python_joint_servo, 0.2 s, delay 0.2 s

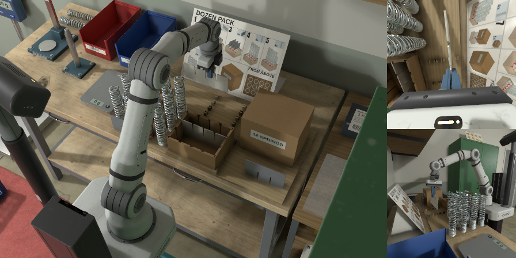R joints -1 28 86 1 61 -89, 657 0 184, 9 3 -100, 100 0 9, 2. Torso joints 514. Base. Camera -397 -576 1300, 54 34 -77, 49 -87 -5
arm.servo_j([-0.024, 0.492, 1.496, 0.013, 1.060, -1.556])
arm.gripper.move(0.002)
torso.move(0.514)
base.move(0.000, 0.000, 0.000)

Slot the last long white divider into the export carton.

arm.servo_j([0.109, 0.349, 1.691, 0.037, 1.040, -1.700])
arm.gripper.move(0.000)
